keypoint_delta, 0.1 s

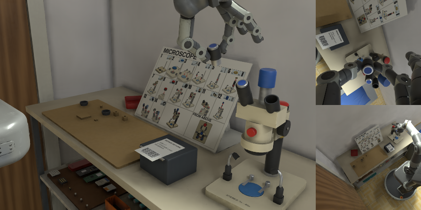R 128 121 723, 33 90 30, 88 -40 24, 23, tips 0 -25 175, 30 95 177, 0 21 177, -30 94 176. Base. Camera 473, 0 34 94, 100 -1 0

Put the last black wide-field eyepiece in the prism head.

R526488448520491511494501502t500515495i500500500m500479492r500500500 B500500500
